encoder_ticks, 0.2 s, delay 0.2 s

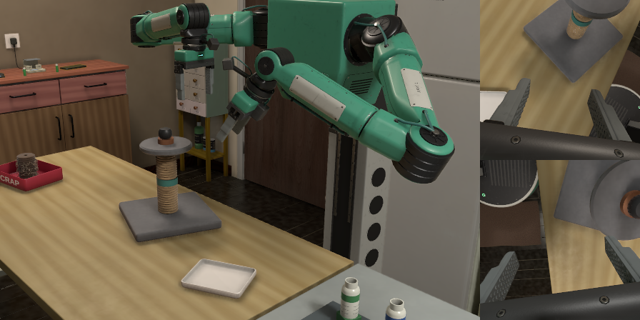R joints 87 41 -76 129 -85 100 -16, 419 -133 342, 0 1 -100, 97 25 0, 100. L joints 47 49 -44 131 -107 81 4, 480 133 297, 24 -50 -83, -90 -44 1, 67. Torso joints 734. Base. Camera 1204 1216 659, -54 -78 -32, -82 57 0
3037,2517,1179,3519,1085,3183,1867,100,2582,2602,1551,3539,835,2974,2093,67,734,0,0,2048

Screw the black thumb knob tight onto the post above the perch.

done
